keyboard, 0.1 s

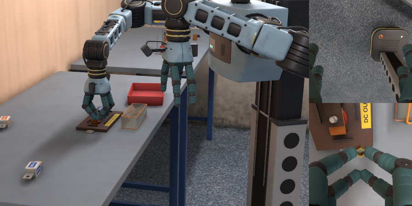R -186 553 1626, 0 100 1, 95 0 -30, 8, tips 19 -12 130, 19 12 131, -19 6 128, -19 -6 128. L 58 360 1232, 0 100 0, -24 0 97, 112, tips 19 66 131, 19 -66 131, -19 -66 131, -19 66 131. Base. Camera 1466, 0 30 95, 100 0 0

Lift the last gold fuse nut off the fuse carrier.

R> d3 f6 s7 q1 x8
